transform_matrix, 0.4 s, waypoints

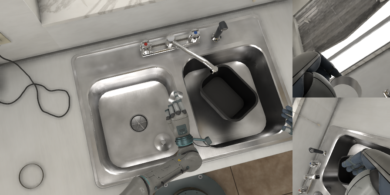R 411 -291 254, 66 73 -18, 48 -60 -64, 93, tips 15 -10 122, 21 103 119, 4 105 123, -13 105 119, -28 101 98. L 599 -1 124, 92 -10 -37, -38 -8 -92, 28, tips 15 -12 123, 15 -77 123, 7 -33 72, -8 -29 65, -17 -30 58. Camera 432 170 1133, 20 -6 -98, -31 -95 0
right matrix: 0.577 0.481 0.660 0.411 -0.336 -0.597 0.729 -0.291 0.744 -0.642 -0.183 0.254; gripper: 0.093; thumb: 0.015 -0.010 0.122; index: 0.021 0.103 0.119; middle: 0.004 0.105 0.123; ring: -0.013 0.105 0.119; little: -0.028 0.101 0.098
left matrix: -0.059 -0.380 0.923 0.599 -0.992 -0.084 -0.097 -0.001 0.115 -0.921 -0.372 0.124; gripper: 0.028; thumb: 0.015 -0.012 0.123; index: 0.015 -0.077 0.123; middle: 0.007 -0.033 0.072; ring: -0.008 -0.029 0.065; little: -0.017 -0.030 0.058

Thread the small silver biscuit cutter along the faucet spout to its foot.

right matrix: 0.577 0.482 0.660 0.411 -0.335 -0.597 0.729 -0.291 0.745 -0.642 -0.183 0.254
left matrix: -0.253 -0.325 0.911 0.597 -0.963 0.173 -0.206 -0.102 -0.090 -0.930 -0.357 0.126; gripper: 0.014; thumb: 0.015 -0.021 0.121; index: 0.016 -0.064 0.122; middle: 0.007 -0.033 0.073; ring: -0.009 -0.029 0.065; little: -0.016 -0.031 0.061
